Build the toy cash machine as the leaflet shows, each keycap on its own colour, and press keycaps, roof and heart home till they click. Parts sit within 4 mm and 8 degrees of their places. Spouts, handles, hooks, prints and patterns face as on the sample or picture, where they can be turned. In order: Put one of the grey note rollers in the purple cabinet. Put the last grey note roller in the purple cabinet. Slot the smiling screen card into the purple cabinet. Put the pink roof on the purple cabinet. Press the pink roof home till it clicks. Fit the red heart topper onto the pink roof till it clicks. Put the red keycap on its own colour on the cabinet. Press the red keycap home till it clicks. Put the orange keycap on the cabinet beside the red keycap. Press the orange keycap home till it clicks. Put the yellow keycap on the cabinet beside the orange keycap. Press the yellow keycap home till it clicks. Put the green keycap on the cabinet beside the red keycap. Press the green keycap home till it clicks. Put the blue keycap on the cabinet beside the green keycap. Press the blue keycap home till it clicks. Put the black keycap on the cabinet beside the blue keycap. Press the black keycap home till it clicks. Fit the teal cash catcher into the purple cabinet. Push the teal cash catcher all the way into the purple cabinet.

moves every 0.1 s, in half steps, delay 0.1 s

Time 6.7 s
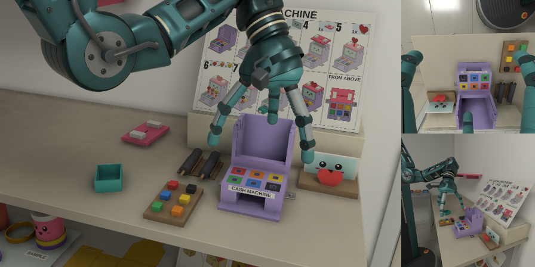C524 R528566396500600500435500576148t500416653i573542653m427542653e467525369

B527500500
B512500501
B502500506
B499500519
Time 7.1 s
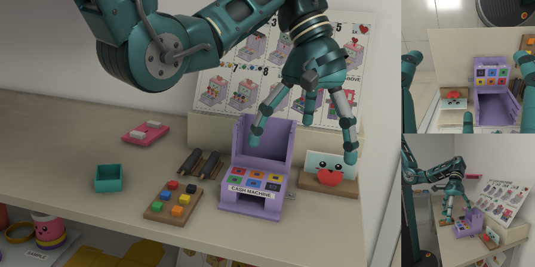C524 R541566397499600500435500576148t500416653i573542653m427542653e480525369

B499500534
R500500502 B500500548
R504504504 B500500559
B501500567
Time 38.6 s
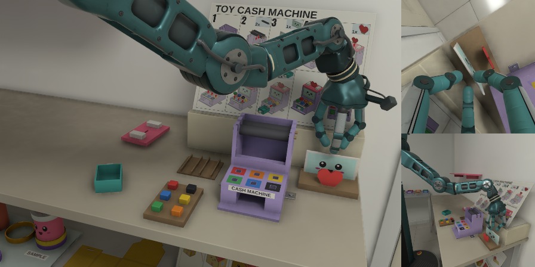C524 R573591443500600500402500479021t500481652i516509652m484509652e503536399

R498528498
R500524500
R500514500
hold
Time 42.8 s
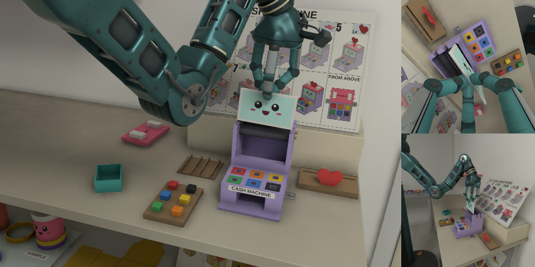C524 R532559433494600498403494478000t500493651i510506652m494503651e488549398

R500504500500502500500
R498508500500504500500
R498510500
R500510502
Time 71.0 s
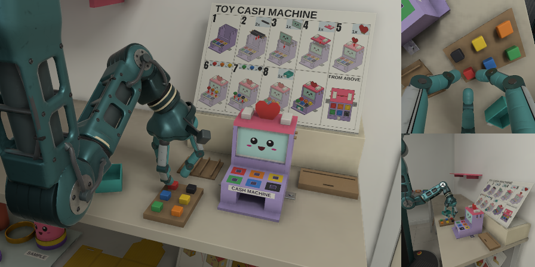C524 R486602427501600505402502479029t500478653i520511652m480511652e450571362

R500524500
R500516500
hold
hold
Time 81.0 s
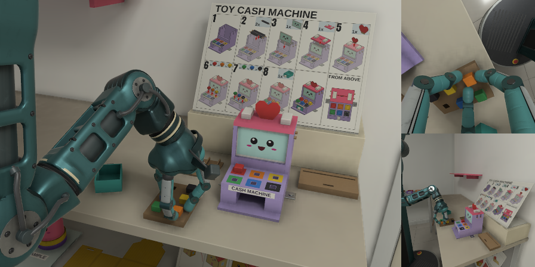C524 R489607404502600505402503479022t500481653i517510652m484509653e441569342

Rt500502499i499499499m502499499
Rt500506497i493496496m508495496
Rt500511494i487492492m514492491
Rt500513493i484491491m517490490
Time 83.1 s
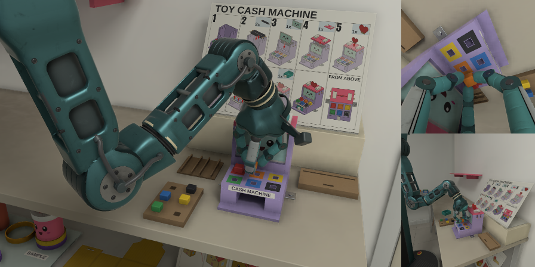C524 R527593424496597526402501481017t500484652i516509651m486508652e465568370

hold
hold
hold
hold
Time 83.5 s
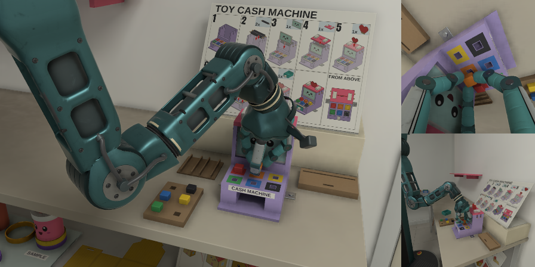C524 R529594425497596527402502481017t500484652i516509651m486508652e467568370

hold
R502506500
R504510500502498500500
R504510498500498500500
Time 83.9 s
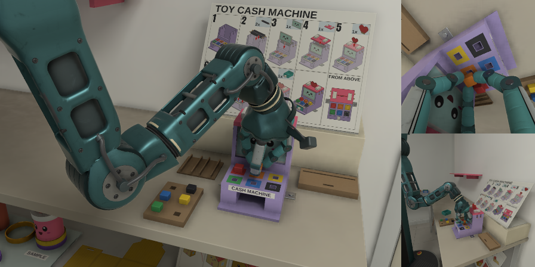C524 R529595425497596528402502481017t500484652i516509651m486508652e466568370

R504506498498498500500
R502504500496498498500
R500504500495500494500
R496506502495500486500
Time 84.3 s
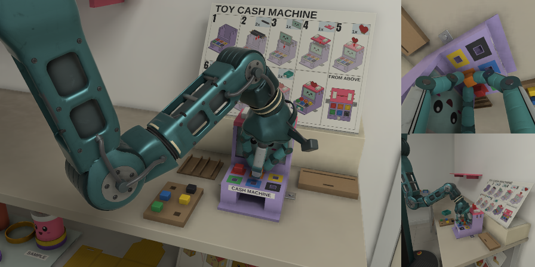C524 R530596425497596526402503479017t500484652i515509651m486508652e466568370

R494508505494500481500
R494508505495498486500
R498504502497498494500
Ri486492493
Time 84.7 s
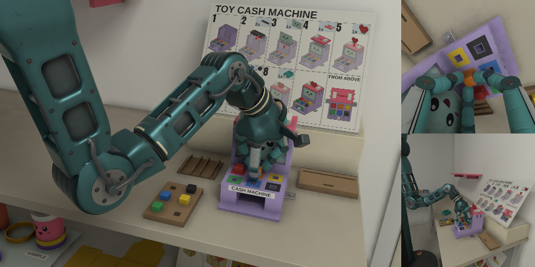C524 R529597426507597523403512479017t500483652i515509651m486508652e462569369

hold
Rt500509496i490494495m513493493
Rt500503499i496498499m504497498
Rt500499500i501500500m499500500
Rt500499500i501501500
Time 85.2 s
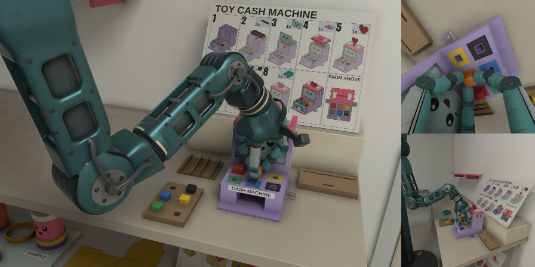C524 R529597426507597523403512479018t500483652i515509651m485509652e462569369

Rt500499500i502501500m499501500
Rt500498499i502501500m499501499
Ri502501500
Ri501500500
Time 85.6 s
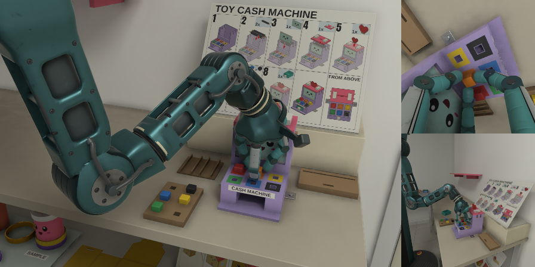C524 R529597426507597523403512479023t500480652i517510651m483510653e462569368

R500496500t500497500m498501500
R500484498500502500500
R499472494t500500501i500500501m501499500
R500476496t500503501i498499501m503498500
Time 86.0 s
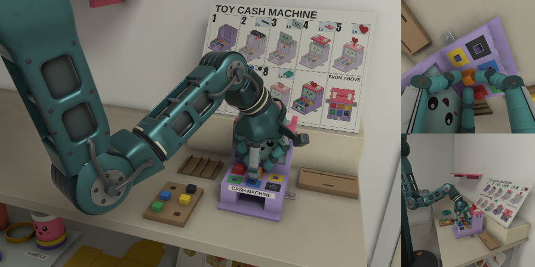C524 R529596425507597523403512479026t500478652i518510651m482511652e462569368

R500486498
R500494500498500502500t500505500i497498500m503498500
Rt500505500i496498500m503498500
R500502500t500505500i496498500m504498500
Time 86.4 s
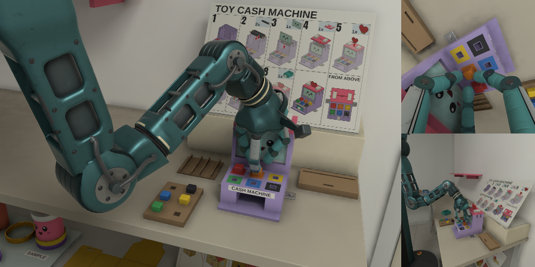C524 R529592425507597523403512479020t500482653i516509652m485509652e464569369

R500502502498500500500t500505500i496498500
Rt500505500i496498500m504498500
R500502502i496498500m504498500
R500506502t500502499i497498499m503499499
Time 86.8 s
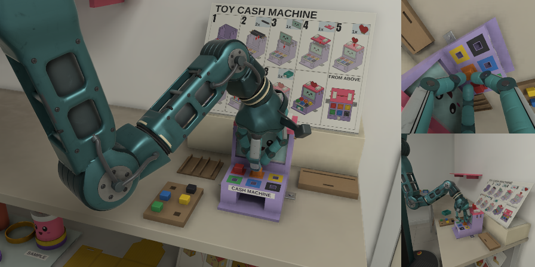C524 R529592425506597521403511479011t500487653i512507652m488507652e464568370

R500512502498500500500t500507497i492495496m508496496
R500518500t500501500i499499500m501499500
R500522500t500504499i495497498m505497498
R500526498t500502499i499499500m502499499
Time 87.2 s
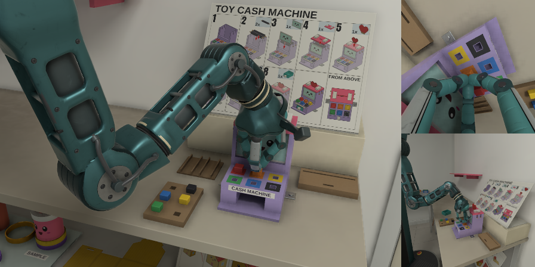C524 R529594425506598521403511479000t500492651i507504651m492504651e464568370

R500532500t500499500i502501502m499500501
R500532500i503502503m499501502
R500532500i503502502m498501501
Rt500504499i499499500m503498499
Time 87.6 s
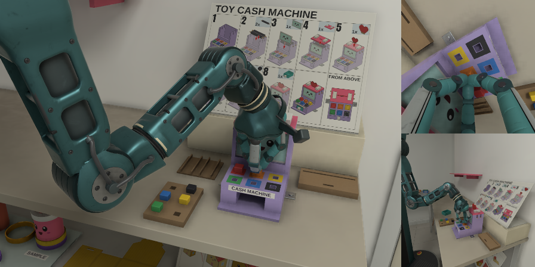C524 R529595425508597522403512479000t500491652i506504650m492505651e463569369

Rt500508496i494497497m507496496
R500528500t500511494i489494494m512493493
R500514500t500512493i489493493m513492492
R494498499t500511494
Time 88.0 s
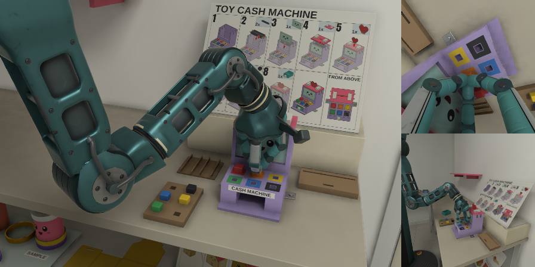C524 R529595425508597522403513479000t500492651i505503649m493504650e463569369

R473484493494500503500
R450472487494500503500
R426478486492500503500t500504497i495497496m506496496
R412494485488500503500t500493500i505503501m495503500
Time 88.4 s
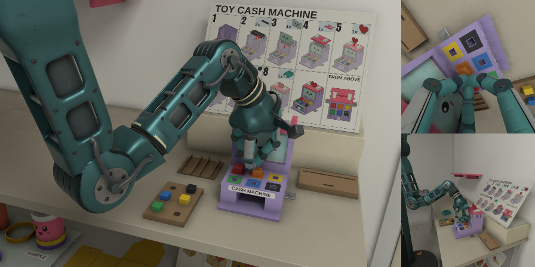C524 R524592424506598519403510479000t500493651i506503649m494504650e462569369

R408512482488500505500t500486502i513507503m488507503
R413524477488500505500t500487502i513507503m488507503
R421534472488500505500
R430538469490500503500
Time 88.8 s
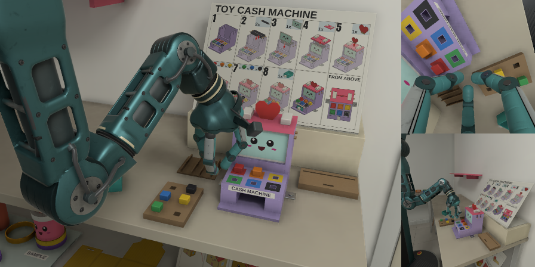C524 R505594420504599511402506479020t500481652i515509652m485509652e453571363

R445536474492500503500t500499500
R462526484
R481516494498500502500
R496506498
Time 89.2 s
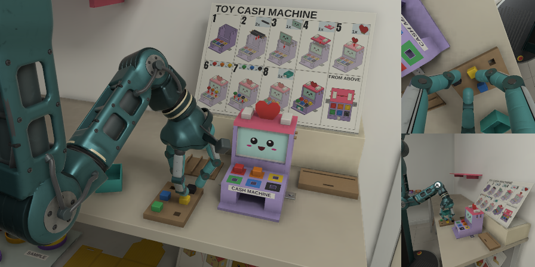C524 R494600414502600506402504479027t500478653i519511652m481511653e447571354

hold
hold
R500510500
R500522500500502500500
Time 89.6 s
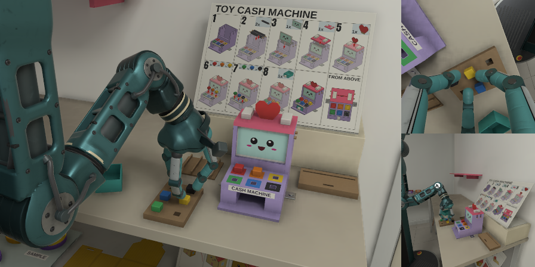C524 R492601414502600505402503479028t500478653i519511652m481511653e447571353

R500526500
R500524500
R500516500
hold
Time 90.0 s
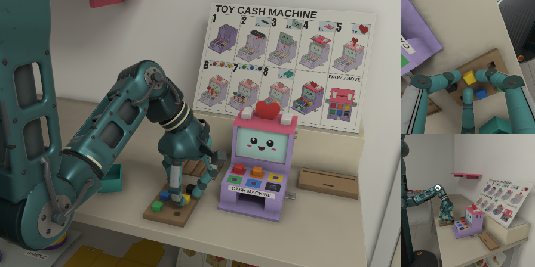C524 R492605414502600505402503479028t500478653i519511652m481511653e446571352

hold
Rt500503500i498499500m503498500
Rt500505500i496498500m505497500
Rt500505500
Rt500505500i496498500m505497500
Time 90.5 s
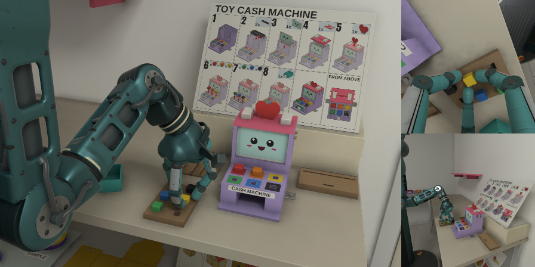C524 R492607414502600505402503479023t500480653i518510652m483510653e446571351

Rt500502499i497498499m503498498
Rt500507496i491495495m509495494
Rt500512494i485492492m515491491
Rt500513493i484491490m517490490
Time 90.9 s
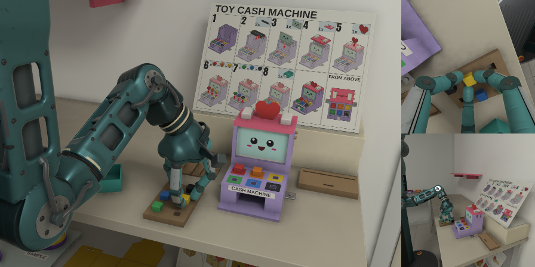C524 R492607414502600505402503479019t500482653i516509653m485509652e446571351

Ri485491491m516491491
Rt500512494
hold
hold
R500482500t500508496i490494495m511494494
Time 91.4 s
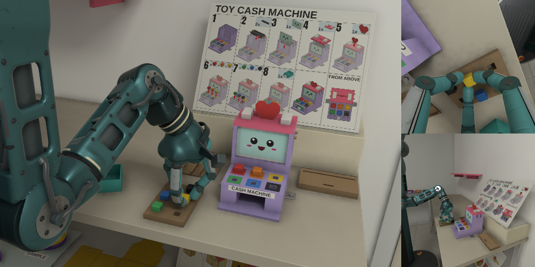C524 R492607414502600505402503479017t500483652i515509652m486508652e446571351

R504464500
R529444505502500502500
R555436510506500503500
R580442518510500503500
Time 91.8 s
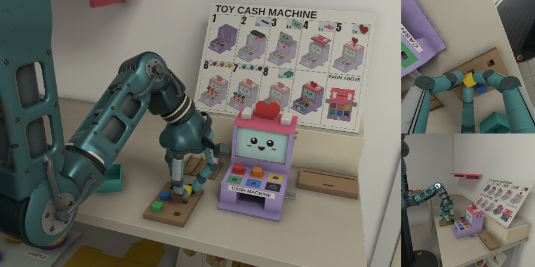C524 R494600414501600506402503480018t500483652i515509652m485508652e448571355

R597456520512500503500
R608470517514500503500
R612482510514500503500
R609500509516500502500t500509496m512493494
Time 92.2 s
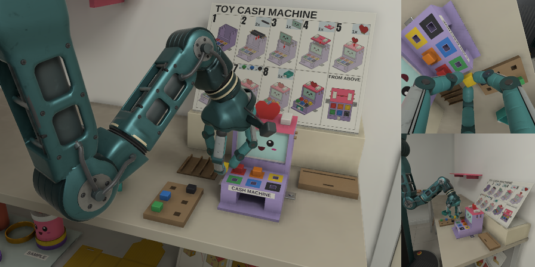C524 R514590418499599515402502480018t500483652i515509652m485508652e459570367

R604514509516500502500t500511495i488493493m513492493
R580524514512502503500t500512495i486492492m515491492
R552526519508502501500m516490491
R526518515t500512494i485491492m516490491
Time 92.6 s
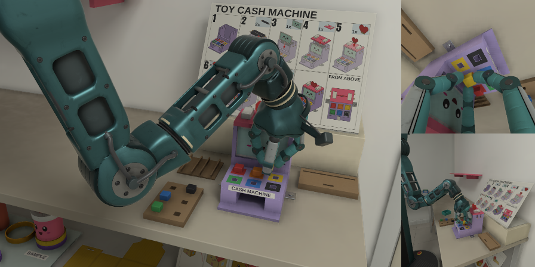C524 R535592421496597525402501480017t500483652i515509652m486508652e471567371

Rm515490491
hold
hold
R500504500496500500500
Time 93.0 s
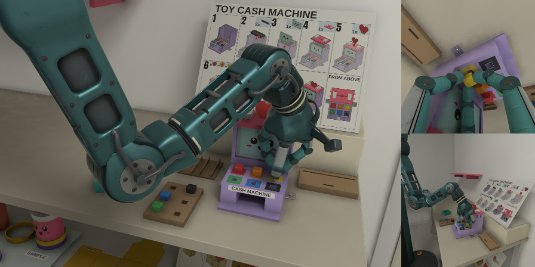C524 R538594423496596527402501480017t500483652i515509652m486508652e473566372

R502508500492500503500
R502508498
R502506496498500500500
R502504496500500496500
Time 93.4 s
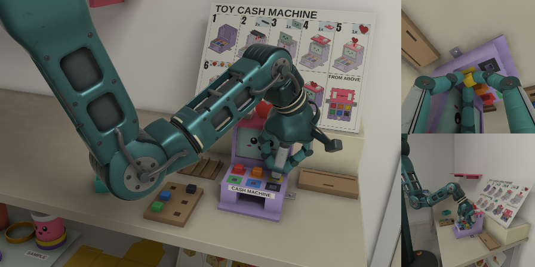C524 R539595422495597523402499480017t500483652i515509652m486508652e474566373

R500504500499500492500
R494506503495500486500
R492506505492500481500
R494506503495500486500
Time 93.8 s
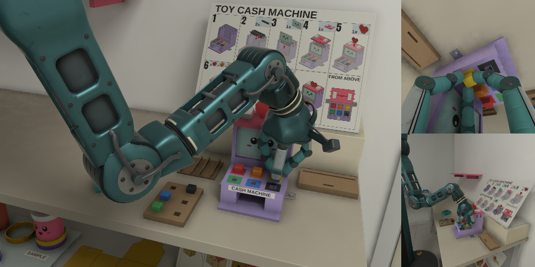C524 R538596422500598522402505480017t500483652i515509652m486508652e471566372

R498502502499500494500
Rt500508497i490494495m510493495
Rm510493495
Rt500506497i492495496m508495496
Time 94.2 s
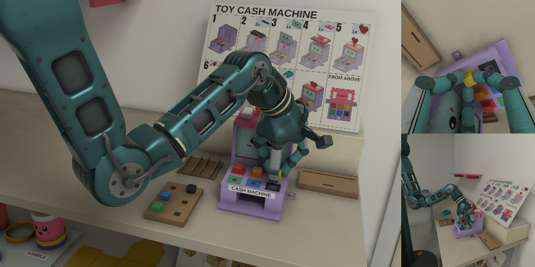C524 R538597423507598520403511480017t500483652i515509652m486508652e468567371

R500500500t500503499i497498499m503498499
Rt500500499i501500500m500500499
Rt500499500i501501500m499500500
Rt500499499i502501500m499501499
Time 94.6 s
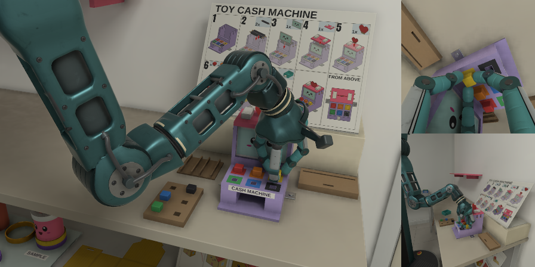C524 R538597423507598520403511480020t500482652i515509652m484509653e468567371

Rt500498500i502501500m499501500
hold
hold
R500496500t500498500i501501500m498501500
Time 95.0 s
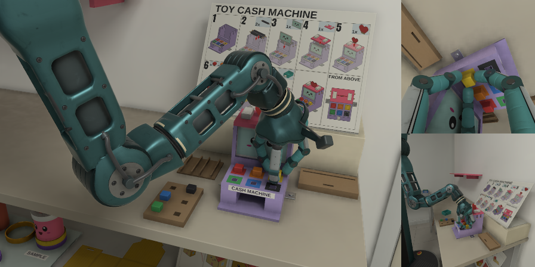C524 R538597423507598520403511480024t500480652i518510652m483510652e468567371

R500486496t500497500i502501500m497502500
R497474494t500502500i498499500m502499500
R498476496500498500500t500504500i497498500m504498500
R500486498
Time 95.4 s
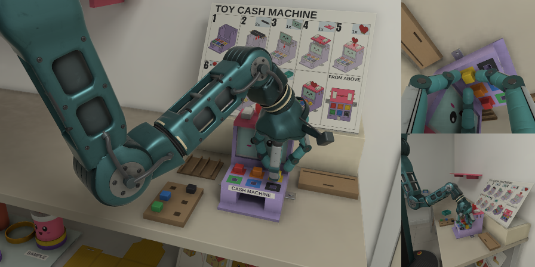C524 R538594422507598520403511480027t500478652i519511652m481511652e469567371

Rt500504500i496498500m504498500
Rt500504500i496498500m504498500
R500500502t500504500m504498500
R500502502t500504500i496498500m504497500
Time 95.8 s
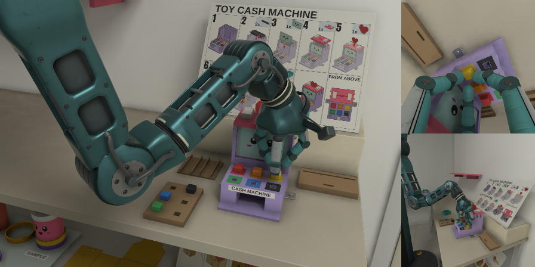C524 R538592422506598520403511479016t500484652i514508652m486508652e469567372

R500502502t500504500i496498500m504498500
R500502502502500500500t500504500i496498500
R500506502t500502499i497498498m504498498
R500514500t500506497i492495495m509495495
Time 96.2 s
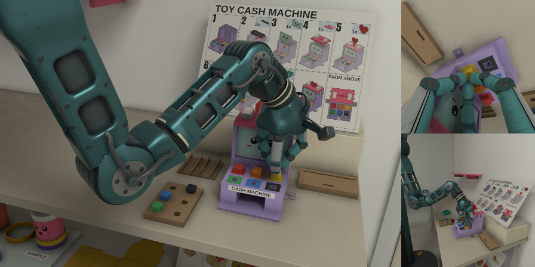C524 R538592422506598520403511479006t500489652i510506652m491505653e469567372

R500520500t500501500i499499500m502499499
R500522500t500504499i495497498m506497497
R500526500t500501500i499499500m502499499
R500532500
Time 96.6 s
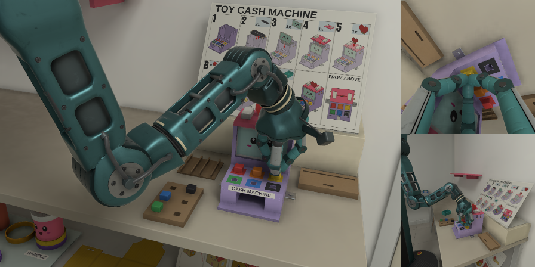C524 R538595422507597521403512479000t500491652i507504650m493504651e468567371

R500532500t500502499i497498500m504498499
R500532500t500506497i492496497m509495496
Rt500510494i488493493m514492492
Ri488493493
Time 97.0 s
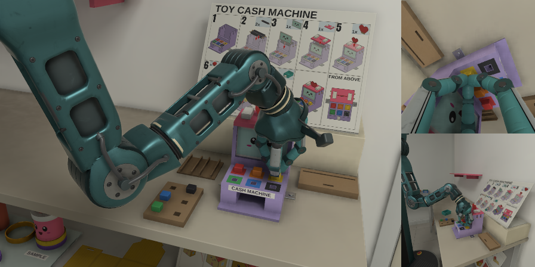C524 R538595422508597522403513480000t500491651i506503650m493504650e468567371

R500528500
R500510500t500510495
R494492499
R465480492492500503500t500504497i494497496m507496495
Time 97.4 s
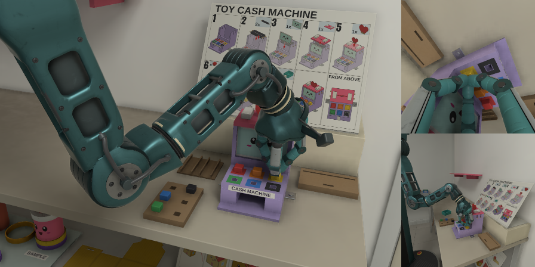C524 R538595422507597521403511480000t500492651i506503650m494503650e468567371

R430472485490498503500t500493500i505503500m495503499
R402476482490498503500t500486502i512507503m488507502
R390486483488500503500t500487502i513507503m487507503
R390498483488500505500
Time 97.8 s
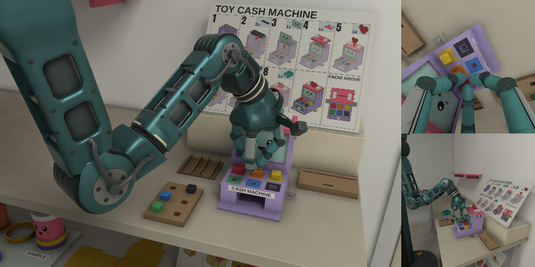C524 R522590419505599515403508478014t500483652i512507651m487507651e463569369

R393506481488500505500
R395516473488502505500
R396524469488502505500
R398534466490500505500
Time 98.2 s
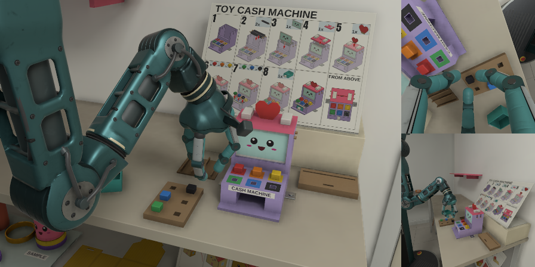C524 R500592414503600507402504479028t500478652i519511653m481511653e452571361

R406540470490500505500
R427538475492500503500
R450532485494500503500
R473518493
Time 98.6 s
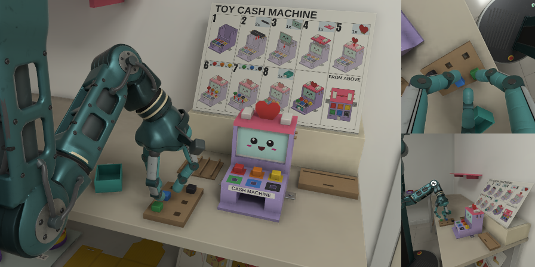C524 R482600408501600501402501479028t500478652i519511653m481511653e446570348

hold
hold
hold
hold
R500512500
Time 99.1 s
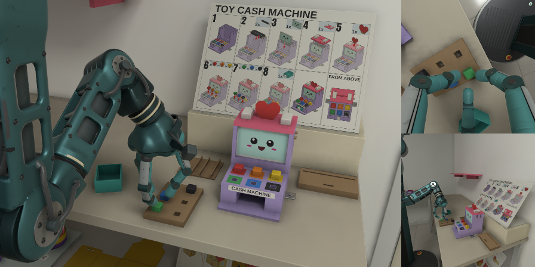C524 R480601407500600500402500479028t500478652i519511653m481511653e446570346

R500522500500502500500
R500526500
R500524500
R500516500
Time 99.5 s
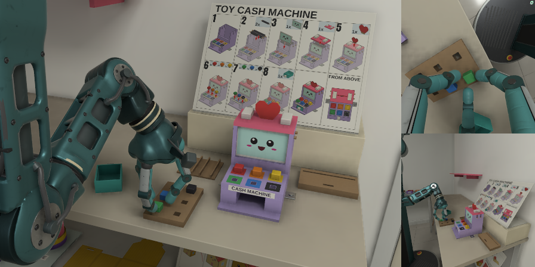C524 R480605407500600500402500480028t500478652i519511653m481511653e445570344

hold
hold
Rt500502500i497498500m503498500
Rt500505500i495497500m505497500
hold
